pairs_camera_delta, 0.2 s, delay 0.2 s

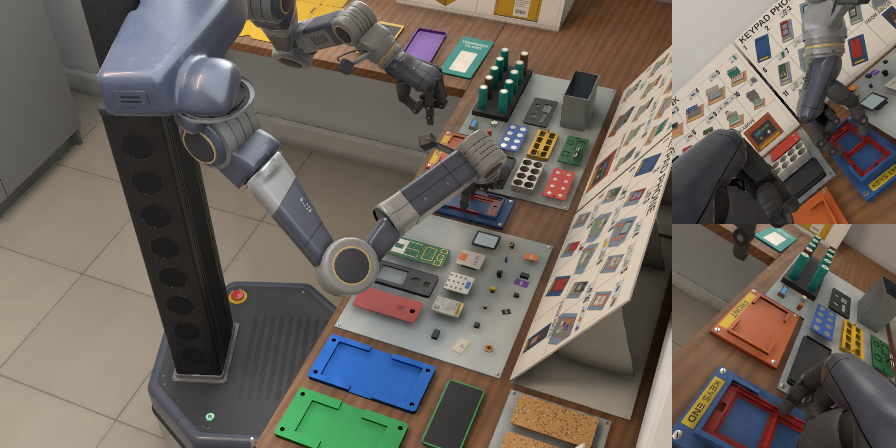R 257 -55 1781, -10 67 73, 42 -64 64, 21, tips 15 22 124, 15 71 126, 6 45 63, -10 43 56, -22 42 51. L 185 -208 1823, 33 79 52, -79 -8 61, 0, tips 21 -44 80, 17 -48 125, 6 -44 74, -10 -40 66, -22 -38 59. Base. Camera 1992, -6 -72 -69

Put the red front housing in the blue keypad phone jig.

R: position x=+0 y=+0 z=+1 rotation rx=+0.0 ry=+0.0 rz=-0.1 grip=+2 thumb thumb_x=+0 thumb_y=-5 thumb_z=+0 index index_x=+0 index_y=+5 index_z=+0 middle middle_x=+0 middle_y=-2 middle_z=+8 ring ring_x=+0 ring_y=-2 ring_z=+5 little little_x=+1 little_y=-3 little_z=+5 | L: position x=+0 y=+0 z=+0 thumb thumb_x=+0 thumb_y=+0 thumb_z=+0 index index_x=+0 index_y=+0 index_z=+0 middle middle_x=+0 middle_y=+0 middle_z=+0 ring ring_x=+0 ring_y=+0 ring_z=+1 little little_x=+0 little_y=+0 little_z=+0 | base forward=+0 left=+0 turn_left=+0.0
